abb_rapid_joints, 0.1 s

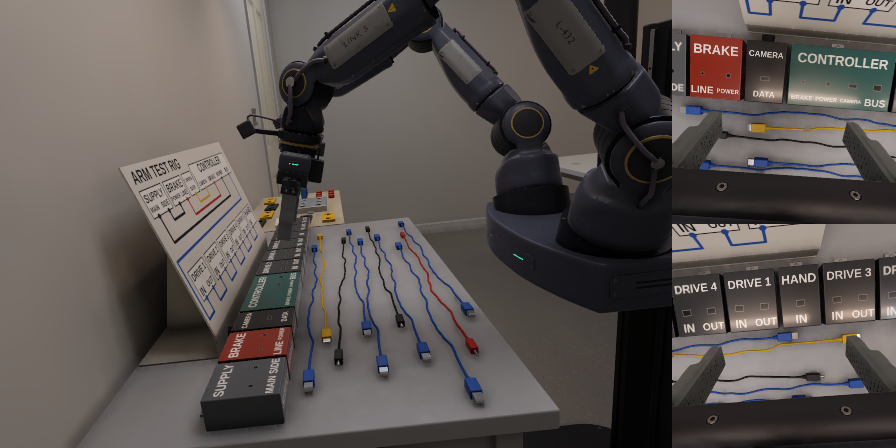R joints 6 33 -11 78 -12 50 -11, 585 -366 199, 27 0 -96, -1 -100 0, 110. L joints -20 41 -5 81 -26 51 29, 587 98 200, 26 0 -97, -1 -100 0, 110. Torso joints 535. Base. Camera 505 812 371, 0 -97 -25, -99 2 -10
T_ROB_R: MoveAbsJ [6.3,33.0,-10.8,77.5,-11.8,50.0,-10.8], vmax, fine, tool0;
T_ROB_R: g_MoveTo 110.0;
T_ROB_L: MoveAbsJ [-20.0,41.4,-4.9,81.1,-25.9,50.7,28.8], vmax, fine, tool0;
T_ROB_L: g_MoveTo 110.0;
Set_torso [535.4];
Set_base [0.0,0.0,0.0];

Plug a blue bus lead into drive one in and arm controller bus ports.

T_ROB_R: MoveAbsJ [6.3,33.8,-10.5,76.5,-12.9,51.6,-13.1], vmax, fine, tool0;
T_ROB_R: g_MoveTo 70.0;
T_ROB_L: MoveAbsJ [-18.9,41.8,-4.1,80.3,-26.1,52.5,25.4], vmax, fine, tool0;
T_ROB_L: g_MoveTo 70.0;
